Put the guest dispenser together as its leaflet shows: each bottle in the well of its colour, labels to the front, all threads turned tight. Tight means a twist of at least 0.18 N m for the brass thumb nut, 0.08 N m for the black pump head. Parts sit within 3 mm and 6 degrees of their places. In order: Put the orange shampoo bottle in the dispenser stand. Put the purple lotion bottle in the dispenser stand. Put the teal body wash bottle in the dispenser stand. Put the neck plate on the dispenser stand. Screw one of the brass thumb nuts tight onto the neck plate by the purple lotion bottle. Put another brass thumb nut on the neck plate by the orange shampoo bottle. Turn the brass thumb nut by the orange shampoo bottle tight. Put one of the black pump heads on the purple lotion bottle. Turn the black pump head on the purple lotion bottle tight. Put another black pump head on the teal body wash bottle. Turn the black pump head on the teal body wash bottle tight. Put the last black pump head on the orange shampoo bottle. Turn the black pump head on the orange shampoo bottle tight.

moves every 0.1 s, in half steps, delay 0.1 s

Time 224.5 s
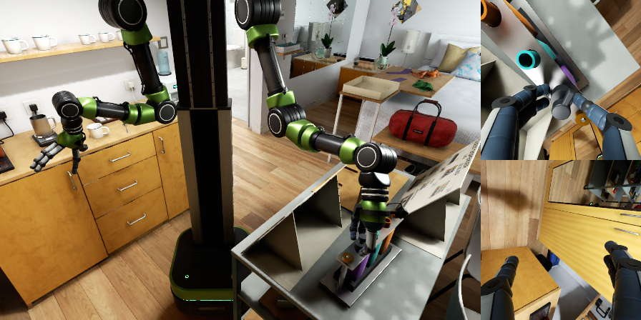C532 R336638457456577454472439426126t500425646i512574647m488574647e414611527 L577648382499600502507502400030t500524645i512477646m488477646e534600473

L498496499496524498500t500499500i500504500m500504500
L499498502500588500500t500496499i500504499
L501498503500630500500t500485495i500512496m500510497
L499498502497652501500t500476490i500518493m500516494
L499498502496658503500i500516494
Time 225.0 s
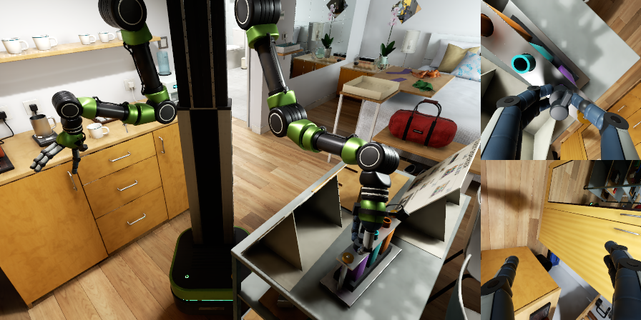C532 R336638457456577454472439426126t500425646i512574647m488574647e414611527 L577648382501600502459502409022t500520644i512481646m488481646e538597470

L497496501498662504500t500485494i500511496m500511496
L497496501498662504500t500496499i500504499m500504499
L496494503500646504500t500502500i500499500m500499500
L496494503500564504500t500503500i500498500m500498500
L496496503500470504500t500503500i500496500m500496500
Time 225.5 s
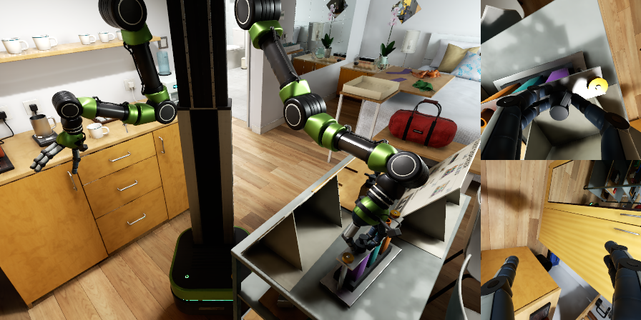C532 R336638457456577454472439426126t500425646i512574647m488574647e414611527 L577648382501600500401501483026t500523644i512480646m488480646e547584457

L498498504499394502500t500503500
L498496504500358500500
L495496504500344500500
L495496502498340499500
L496498500498338499500
